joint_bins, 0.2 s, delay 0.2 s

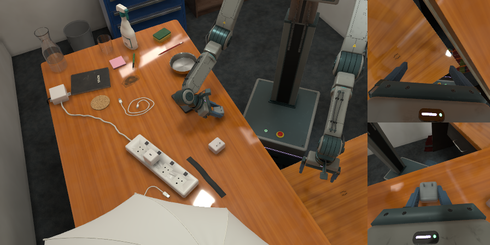R joints 26 12 56 49 -112 -121, 541 -239 35, -39 62 -68, 86 51 -3, 44. L joints 43 0 40 0 -83 0, 725 240 36, 0 0 -100, 0 -100 0, 110. Torso joints 854. Camera 1492 95 1282, -53 -30 -79, -38 92 -9

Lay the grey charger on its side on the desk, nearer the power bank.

124 125 144 108 129 149 78 128 128 129 128 128 128 255 128
